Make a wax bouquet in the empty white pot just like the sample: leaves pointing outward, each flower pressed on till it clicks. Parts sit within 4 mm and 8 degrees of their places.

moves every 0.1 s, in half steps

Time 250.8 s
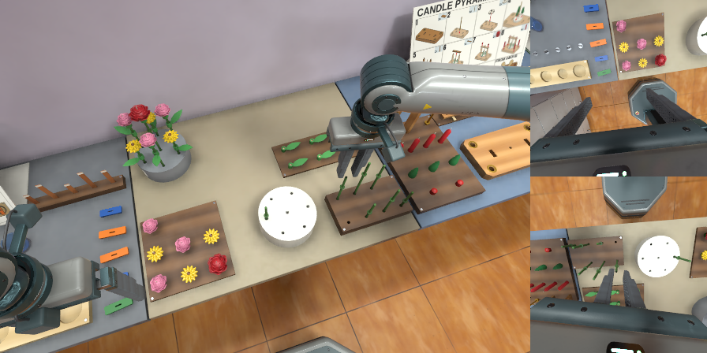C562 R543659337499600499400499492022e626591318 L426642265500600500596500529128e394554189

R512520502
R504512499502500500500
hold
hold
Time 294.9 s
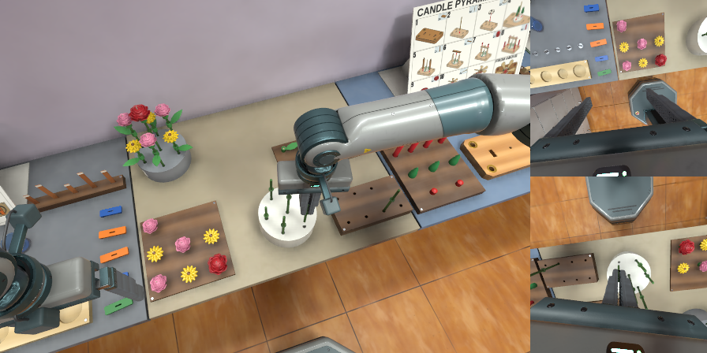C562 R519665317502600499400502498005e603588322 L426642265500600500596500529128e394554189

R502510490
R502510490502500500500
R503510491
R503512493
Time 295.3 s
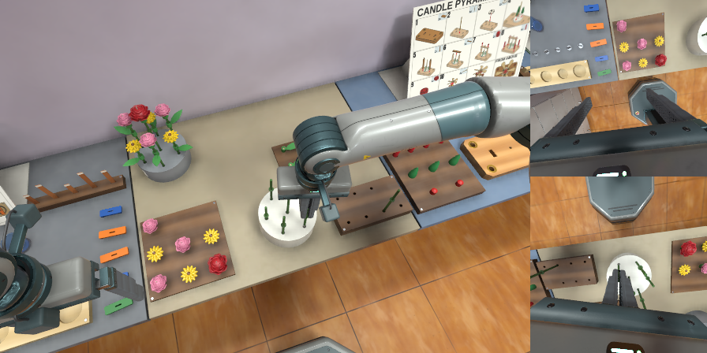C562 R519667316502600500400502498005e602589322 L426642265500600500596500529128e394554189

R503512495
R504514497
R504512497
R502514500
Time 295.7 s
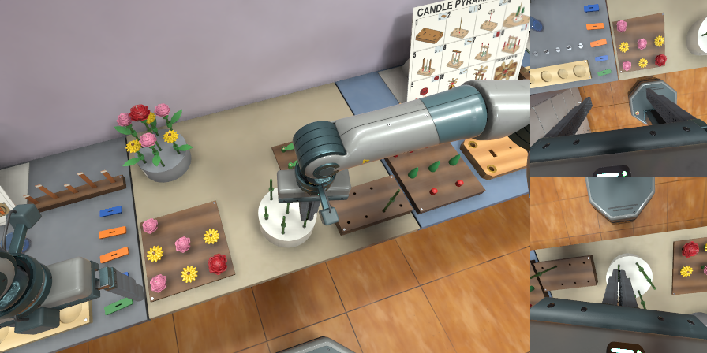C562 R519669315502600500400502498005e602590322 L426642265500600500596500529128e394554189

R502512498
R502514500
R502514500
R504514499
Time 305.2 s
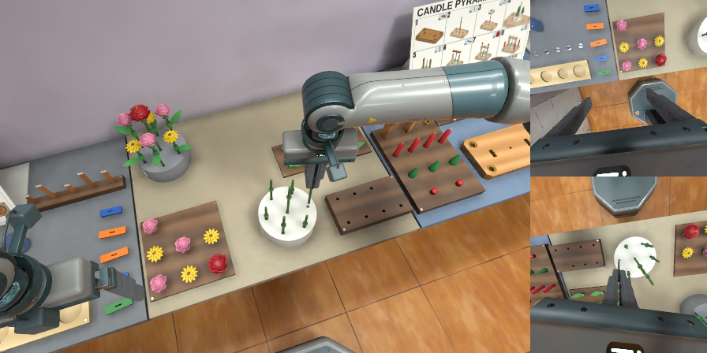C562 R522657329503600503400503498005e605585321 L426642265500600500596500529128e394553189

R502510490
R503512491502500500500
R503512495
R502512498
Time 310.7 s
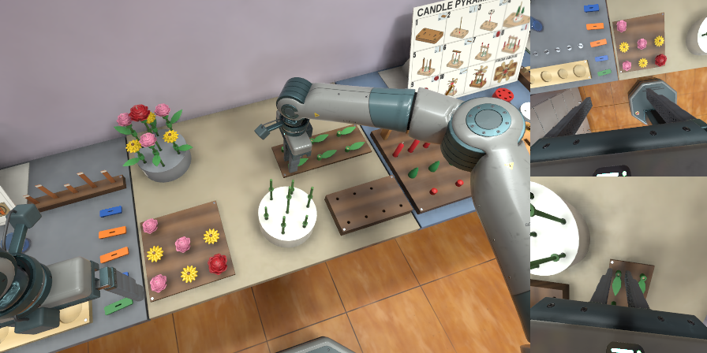C562 R513696365500600499470501596030e586609325 L426642265500600500596500529128e394554189

R502512498
R502510498
hold
hold
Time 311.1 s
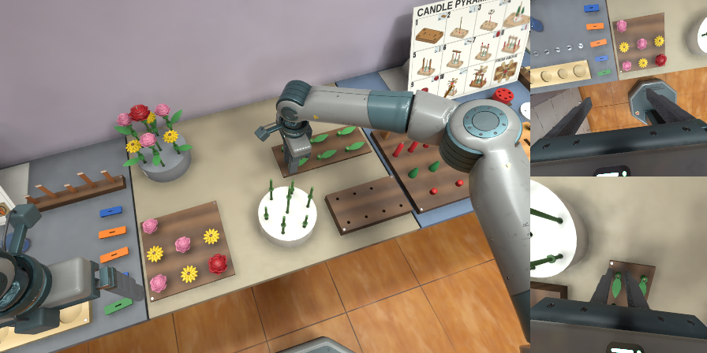C562 R513697365500600499470501596030e586610325 L426642265500600500596500529128e394554189

hold
hold
R504498499502500500480
R504494499
R504478499
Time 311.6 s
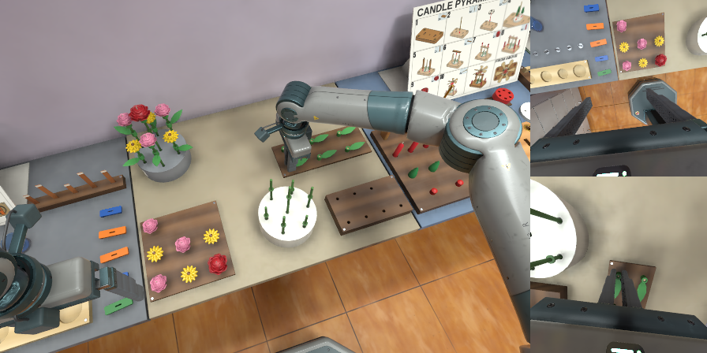C562 R513698365500600500470500595013e586610325 L426642265500600500596500529128e394554188

R502456498502496500500
R498430490500474500500
R493410483500448500496
R489406471500418500504
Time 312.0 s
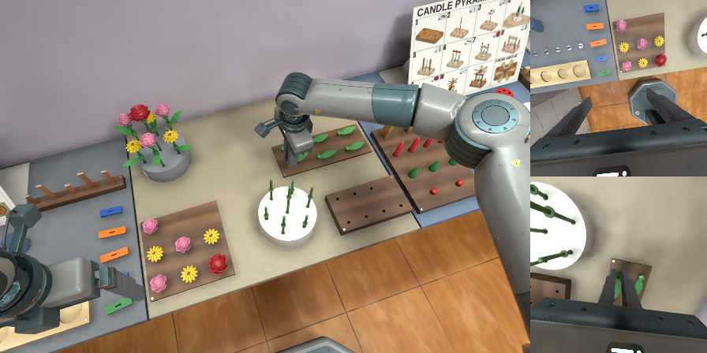C562 R513689364500600500460500592013e587605325 L426642265500600500596500529128e394554189

R486412464500398500500e499456494
R483420456500388500500
R479426453500384498500
R476428447500382498500
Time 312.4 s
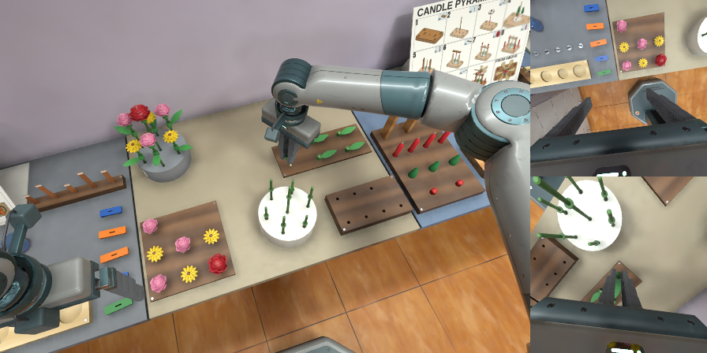C562 R510676358500600501417499556013e588598324 L426642265500600500596500529128e394554189

R475430445500382498500
R475432443498382498500
R475436441498382498500
R472438440498382500500e483476493
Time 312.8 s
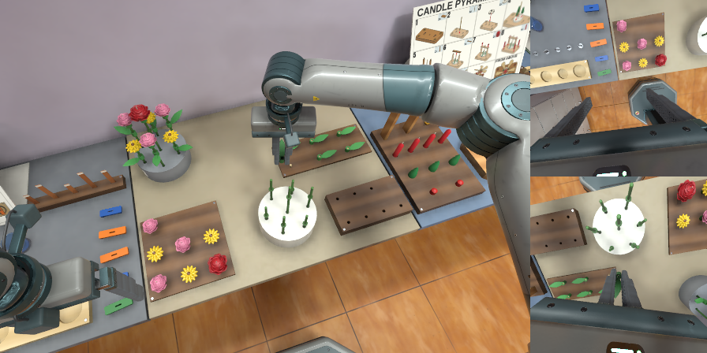C562 R506665350500600500400500495013e587594323 L426642265500600500596500529128e394554189

R472438440500382500500
R470438436500392500500
R472440436500408500500
R475456443500438500500
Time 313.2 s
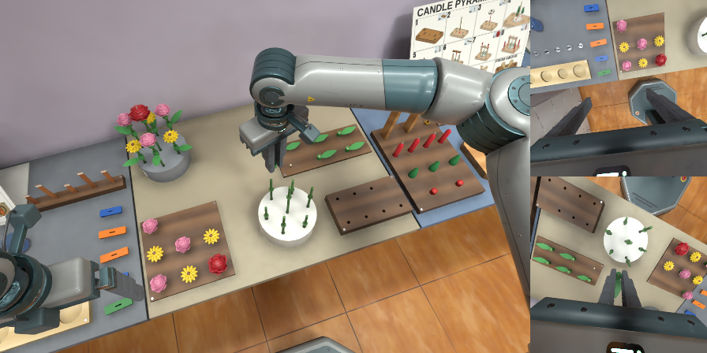C562 R501656340500600501421500439013e584590322 L426642265500600500596500529128e394554189

R483476458500466500500
R490496473
R496506488
hold
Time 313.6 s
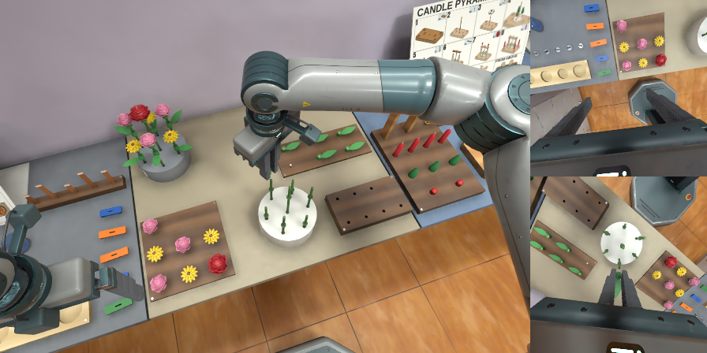C562 R498654335500600501431500428013e582589321 L426642265500600500596500529128e394554189

hold
R504500497500500500500
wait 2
R504500497
R505502495500498500500
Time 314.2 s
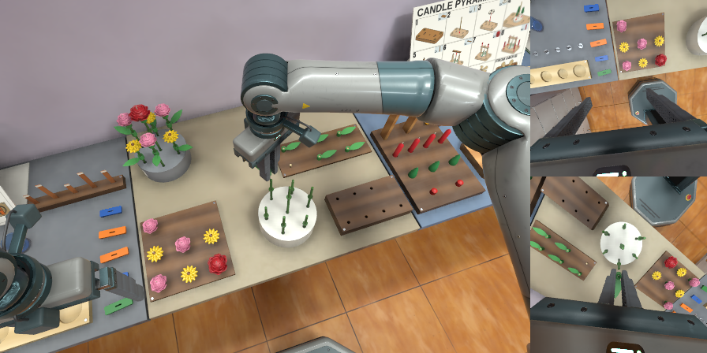C562 R498654335500600500431500428013e582589321 L426642265500600500596500529128e394554189

R507506495
R509508493
R509510493
R509512493
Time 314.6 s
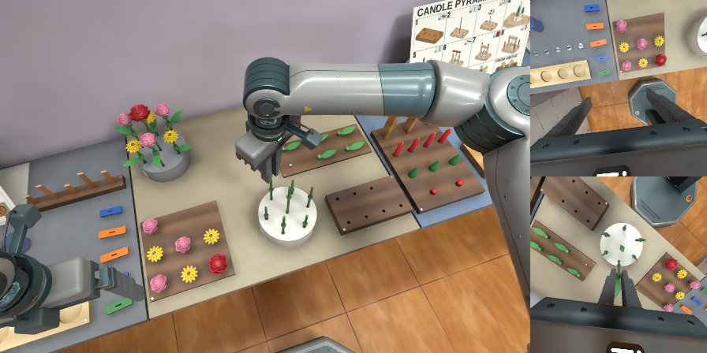C562 R499656334500600500431500427013e583590322 L426642265500600500596500529128e394554189

R507512495
R505512495500498500500
R504512497
R504514497
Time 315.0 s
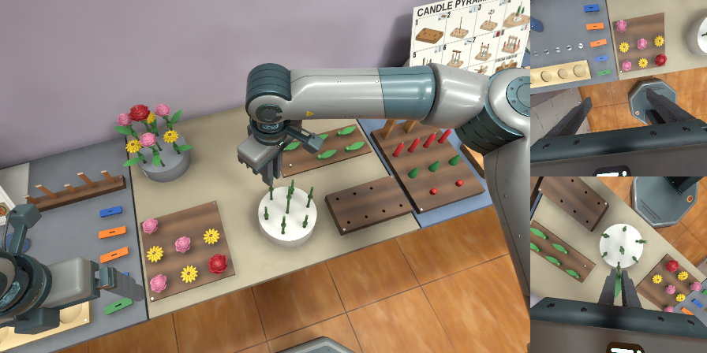C562 R499658334500600500432500427013e584591322 L426642265500600500596500529128e394554189

R504514499
R504514499
R502514500
R502514498
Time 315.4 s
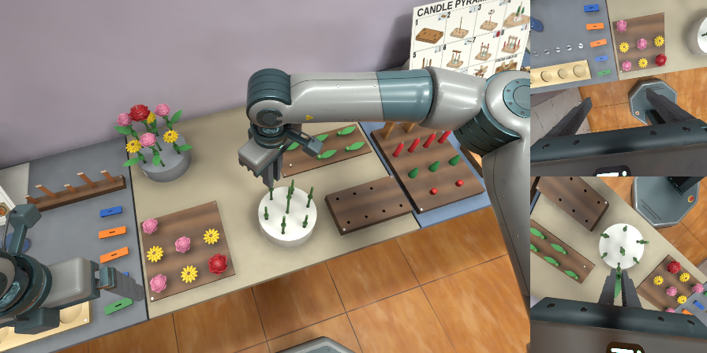C562 R500660334500600500432501427013e584592323 L426642265500600500596500529128e394554189

R502514498
R504514497
R504514497
R504514497
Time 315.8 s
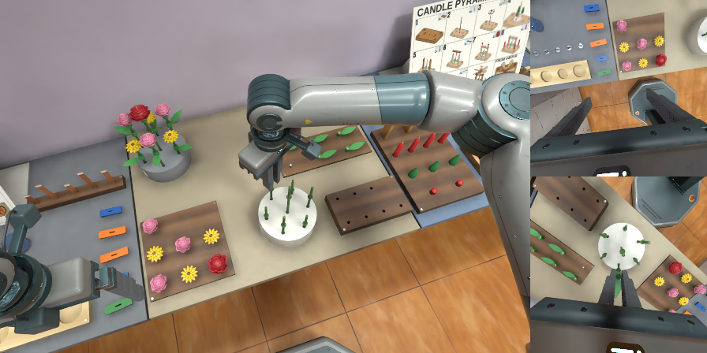C562 R500663334500600500432501427013e584594323 L426642265500600500596500529128e394554189

R504514497
R502514498
R502514498
R502514498
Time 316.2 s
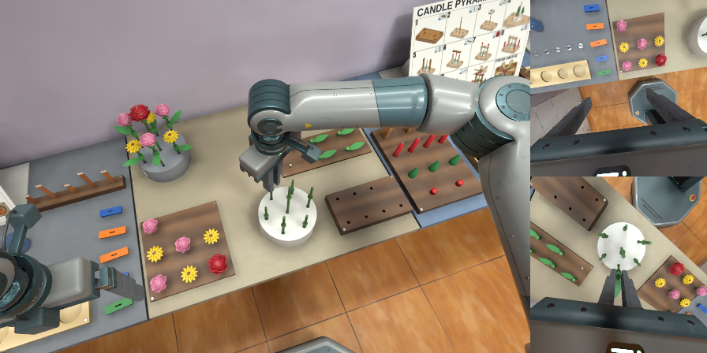C562 R500665333500600500432500427013e584595323 L426642265500600500596500529128e394554189

R504514497
R504512499
R504512499
R502512500
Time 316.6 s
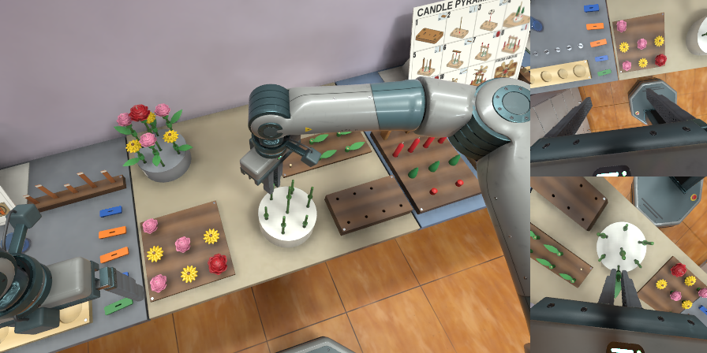C562 R500668333500600500432501427013e584596324 L426642265500600500596500529128e394554189

R502514498
R502514498e496504501
R502512498500500500514
R504506497500500500513
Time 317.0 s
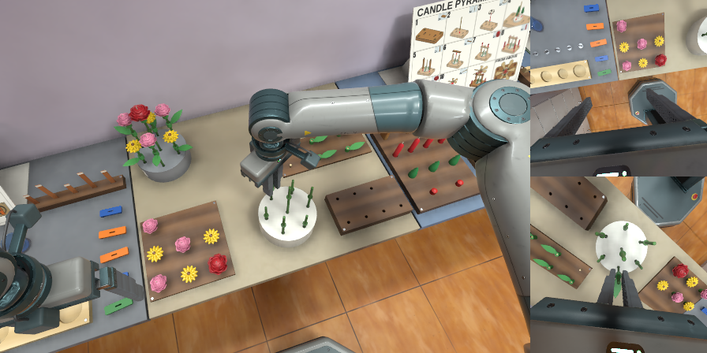C562 R500670333500600500432501427027e584597324 L426642265500600500596500529128e394554189

hold
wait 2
R502498500
hold
hold
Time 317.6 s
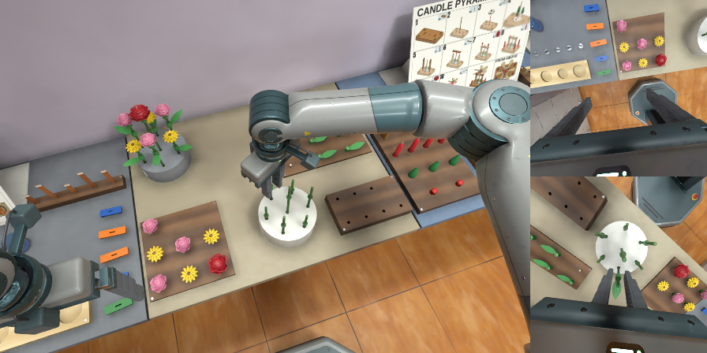C562 R500671333500600500432501427026e584597324 L426642265500600500596500529128e394554189

R502480498
R502460498
R502428500500502502500
R504406501500504500500
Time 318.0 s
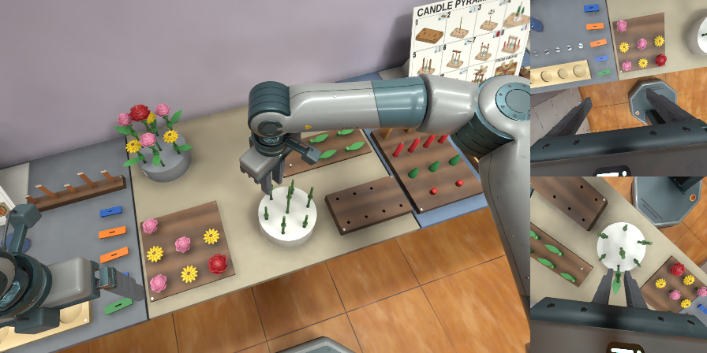C562 R500664333500600500432500427026e584595323 L426642265500600500596500529128e394554189

R514408510500514500500
R523426521500526500500
R540466538500552500500
R553500553500574500500e536494500
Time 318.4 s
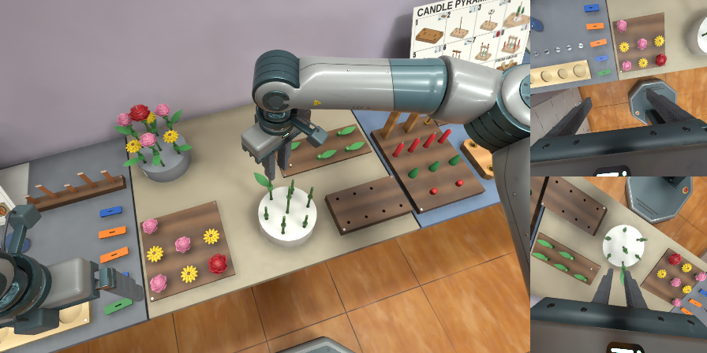C562 R503654337500600500420500440026e586588322 L426642265500600500596500529128e394554189

R560532562500594500500
R563550565500604500500
R563560565500610500500
R563564565500612502504
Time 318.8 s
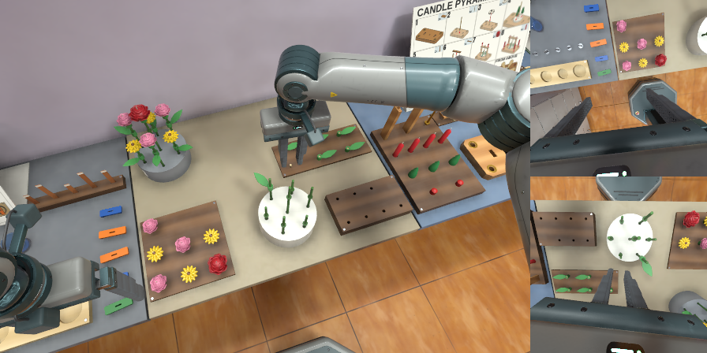C562 R513662347501600500400501491028e593590323 L426642265500600500596500529128e394554189

R563566565500612502500
R563566565500612502500e533528507
R562568563500612500500
R560568563500612500500
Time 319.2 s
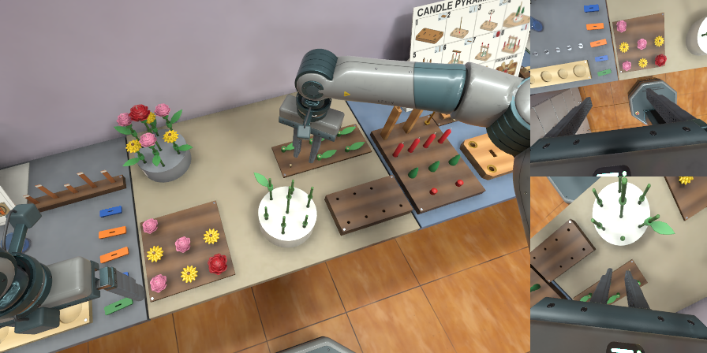C562 R522672358500600499414500550030e599595324 L426642265500600500596500529128e394553189

R560568562502612500500
R560572560502608500500
R555574556502592500500
R550574551502572500500
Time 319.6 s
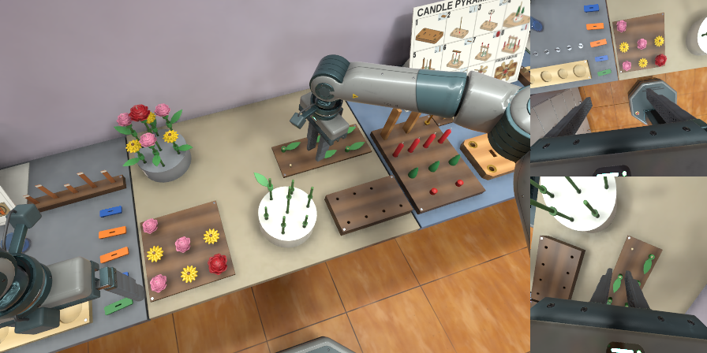C562 R531684367500600499454501589030e603601324 L426642265500600500596500529128e394553189

R536564537500544502500
R524550523
R512534510
R507522503502502500500
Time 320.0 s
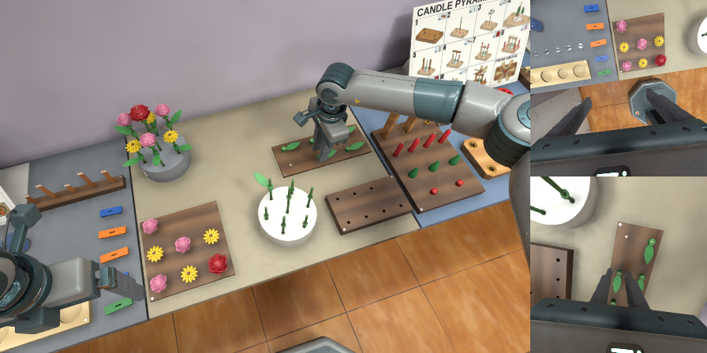C562 R535692371499600499467500594030e604606325 L426642265500600500596500529128e394553189

hold
hold
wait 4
R500498498
hold
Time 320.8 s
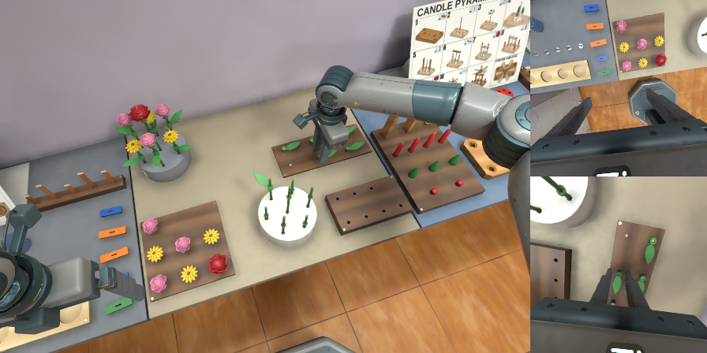C562 R535693371500600500467500594030e604607325 L426642265500600500596500529128e394553189

hold
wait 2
R502502500500502500500
R504506499500506500500
R504510501
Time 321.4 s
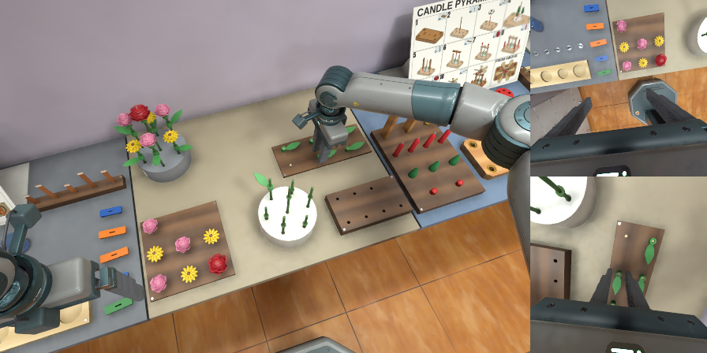C562 R535694371500600500468500595030e604607325 L426642265500600500596500529128e394553189

R504510501500506500500
R502512502
R502512500
R502512500
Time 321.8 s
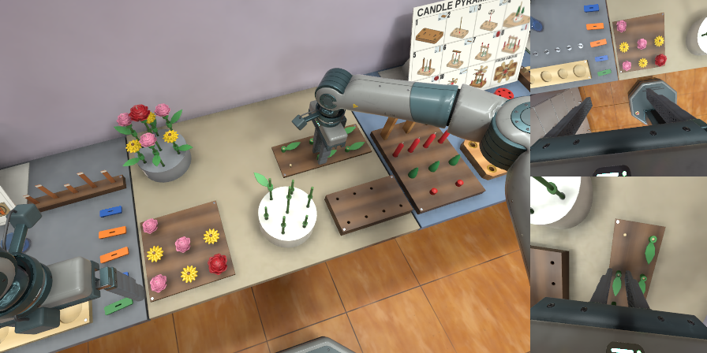C562 R535696372500600500470500595030e604608325 L426642265500600500596500529128e394553189

R502510500
R502508500
hold
hold
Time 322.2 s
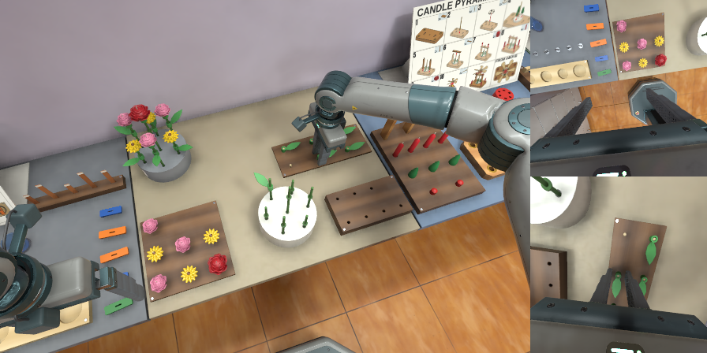C562 R535697372500600500470500596030e604609325 L426642265500600500596500529128e394553189

hold
R502498498
hold
R502498498500500500479
R504498497
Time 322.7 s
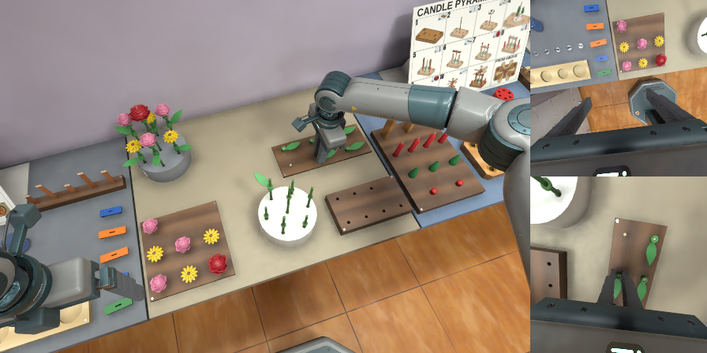C562 R535698372500600500470500595013e604610325 L426642265500600500596500529128e394553189

R504494497
R504478497e498484498
R505456495
R511428478500510500500
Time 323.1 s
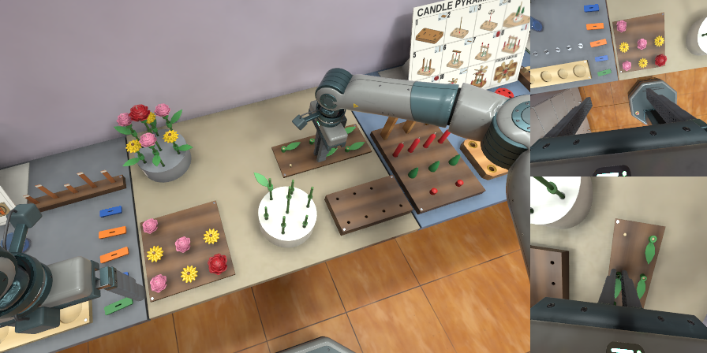C562 R535694372500600500470500596013e604608325 L426642265500600500596500529128e394554189

R515406453500524500500
R522400420500544500500
R526404391500560500500
R524416369498572500500
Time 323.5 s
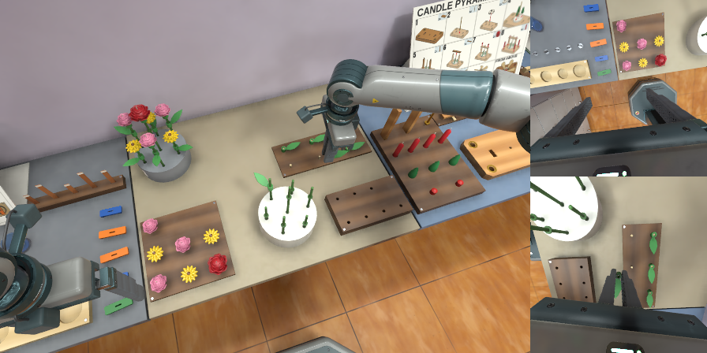C562 R538679360500600501493499600013e612597323 L426642265500600500596500529128e394554189

R514424356498576500500e552428472
R495432351496578501500e527430476
R475436350496580501500e499428478
R451442356496580501500
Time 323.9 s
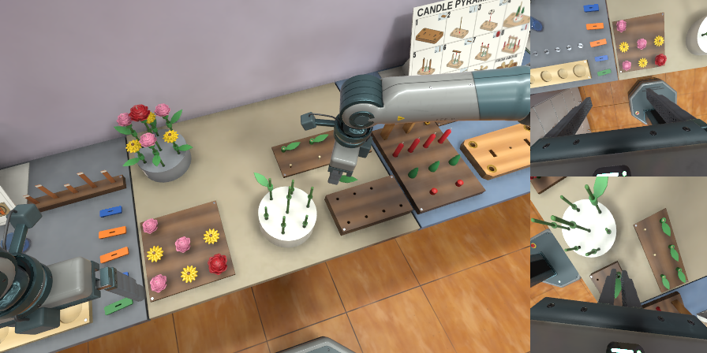C562 R537668337500600501535499594013e619585318 L426642265500600500596500529128e394554189

R432446363498578500500
R422454378498568500500
R421464395498552500500
R435480421498534500500
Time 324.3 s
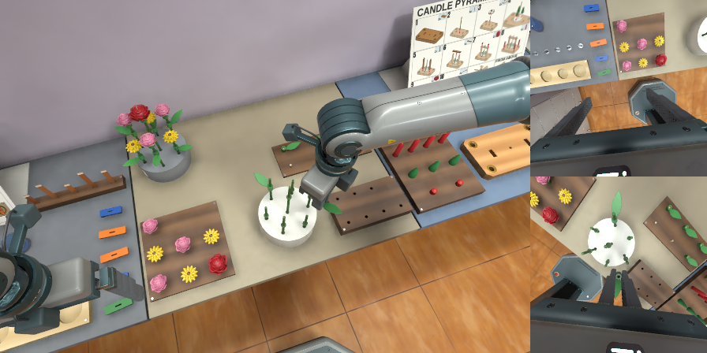C562 R525662319500600500566500576013e609575316 L426642265500600500596500529128e394554189

R455494446
R475506469
R490510485
hold
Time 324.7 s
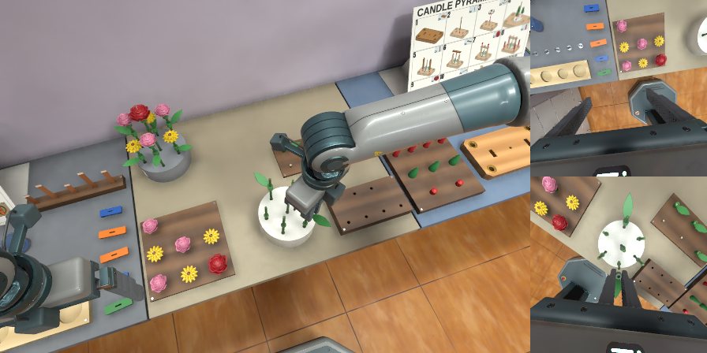C562 R520662314500600500569500572013e603574316 L426642265500600500596500529128e394554189

hold
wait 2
R502500498
R500504500
R498508502
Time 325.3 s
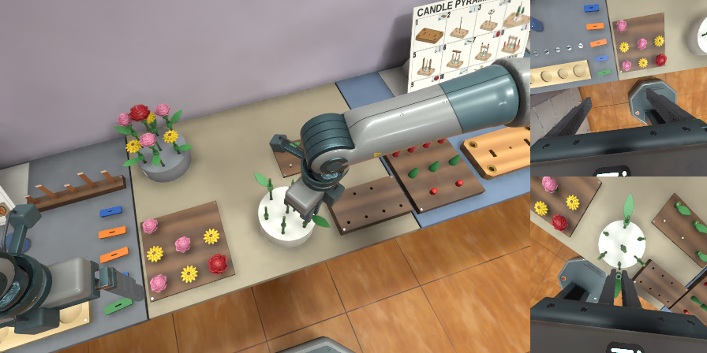C562 R520663314500600500569500572013e603574317 L426642265500600500596500529128e394554189

R499510504
R497510505e490504504
R499510504e492504503
R499512504e492504503
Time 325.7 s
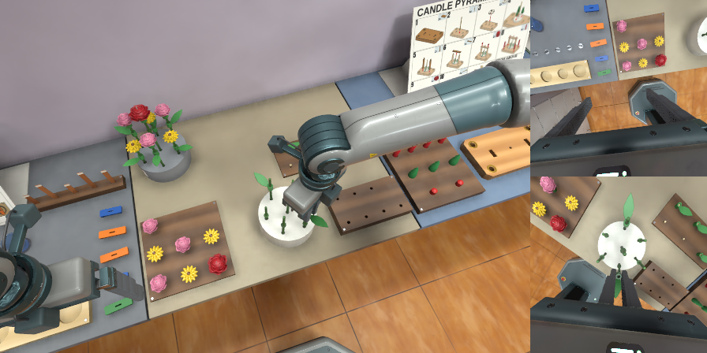C562 R519665315500600500569500572013e601575317 L426642265500600500596500529128e394554189

R500514502
R500514502
R502514500
R502514500
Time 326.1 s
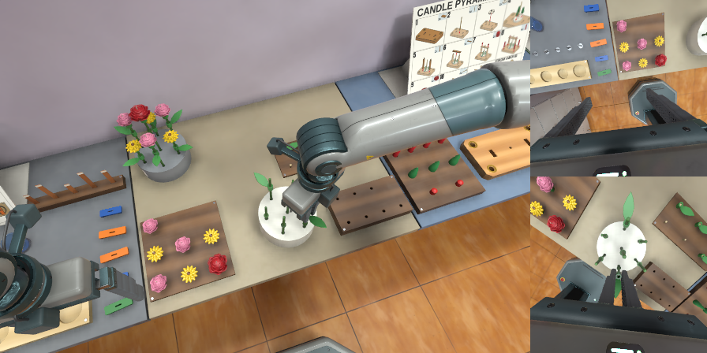C562 R519667315500600500569500572013e601576318 L426642265500600500596500529128e394553189

R502514498
R502514498
R502514498
R504514499
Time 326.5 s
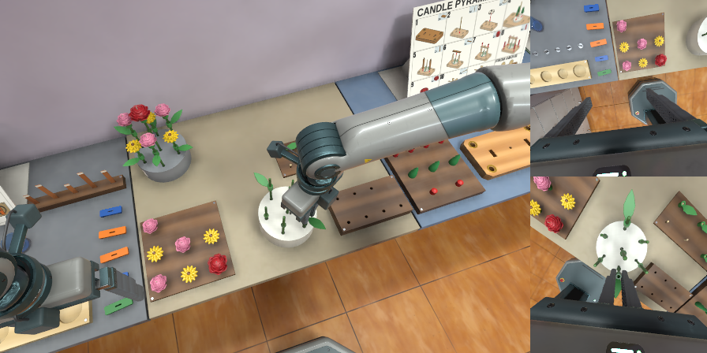C562 R519669315500600500569500572013e600577318 L426642265500600500596500529128e394553189

R504514499
R502514500
R502514500
R502514498
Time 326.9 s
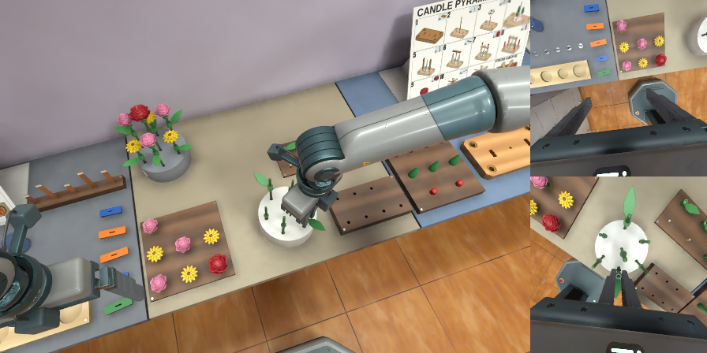C562 R519672315500600500569500572013e600578319 L426642265500600500596500529128e394553189

R502514498
R502514498
R502514500
R502512500
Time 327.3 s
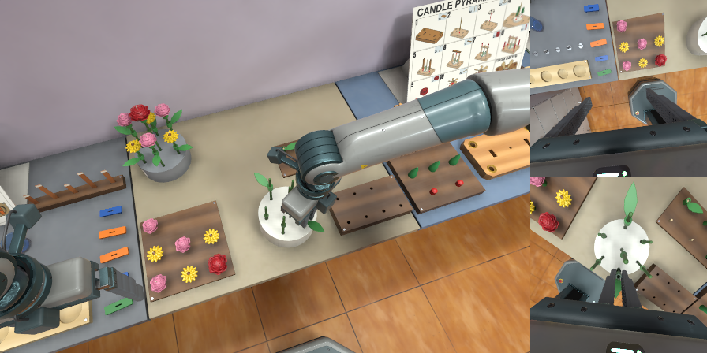C562 R519674315500600500569500572013e600580319 L426642265500600500596500529128e394553189

R502512500
R502512500
R502514498
R502514498
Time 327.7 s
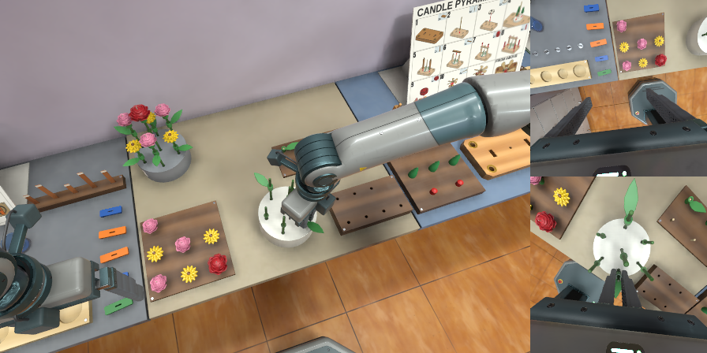C562 R519677315500600500569500572013e599581320 L426642265500600500596500529128e394553189

R502514498
R502514500500500500515
R502510500500500500513
hold
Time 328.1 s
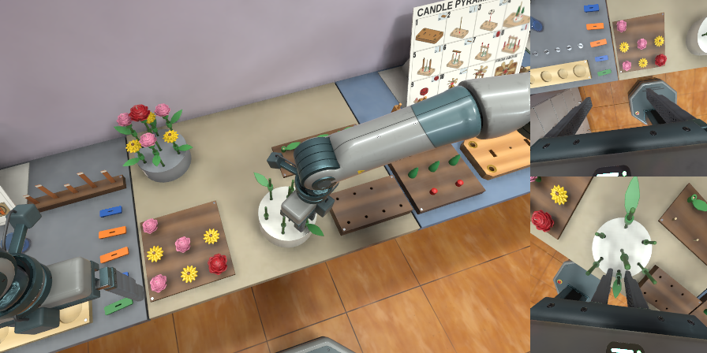C562 R519679315500600500569500572027e599583320 L426642265500600500596500529128e394553189

hold
hold
hold
R504478497
R504454497
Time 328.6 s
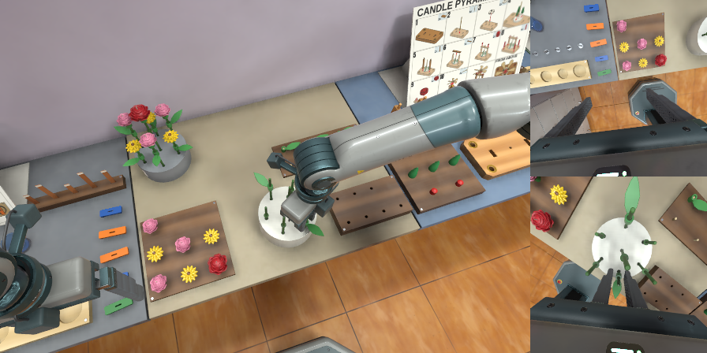C562 R519678315500600500569500572026e599583320 L426642265500600500596500529128e394554189

R502416500500498500500
R503388504500494500500e517444477
R505376521500484500500e521444477
R509384543500474500504
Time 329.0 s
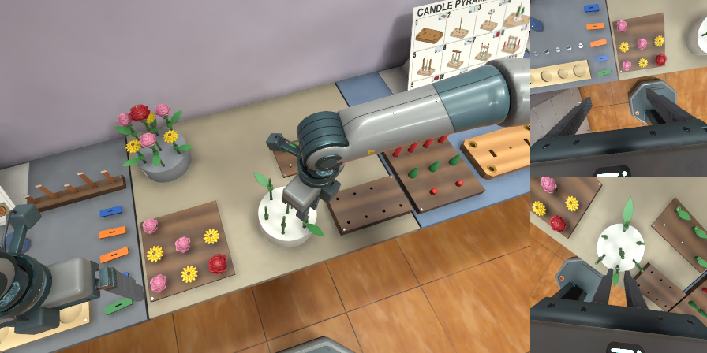C562 R519662317500600500566500575026e601575317 L426642265500600500596500529128e394554189

R512418577500460500500
R515456607500450500500
R512500632500442500500
R508530642500438500500
